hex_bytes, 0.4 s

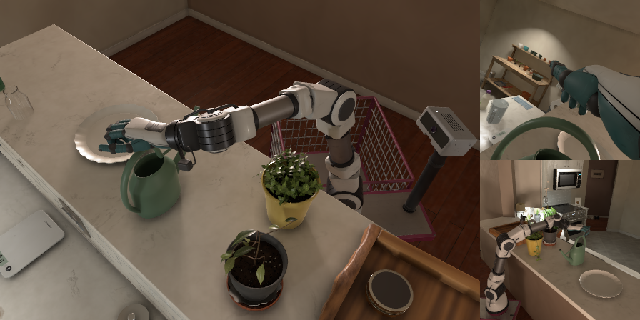R -266 646 578, -59 81 2, -77 -57 29, 0, tips 64 95 80, 23 69 99, 5 71 104, -13 67 100. Camera 840, 0 75 66, 100 0 0

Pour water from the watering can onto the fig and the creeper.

7FC7DF836800800800FFF800800800800800800800800800800800800
